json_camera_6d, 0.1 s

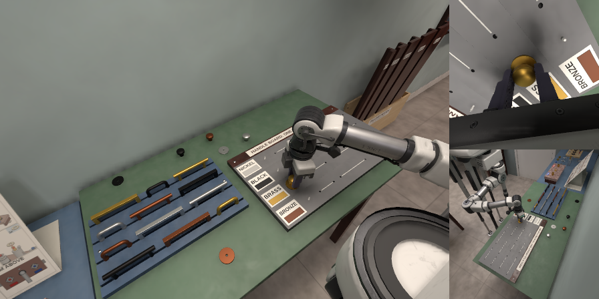R 216 92 676, 7 70 72, 8 71 -70, 31. Base. Camera 613, -8 -70 -71
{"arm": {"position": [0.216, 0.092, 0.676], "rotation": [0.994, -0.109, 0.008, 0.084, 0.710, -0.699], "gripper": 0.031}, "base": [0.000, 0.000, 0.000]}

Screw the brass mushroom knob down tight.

{"arm": {"position": [0.216, 0.091, 0.676], "rotation": [0.997, -0.056, -0.050, 0.005, 0.712, -0.702], "gripper": 0.046}, "base": [0.000, 0.000, 0.000]}
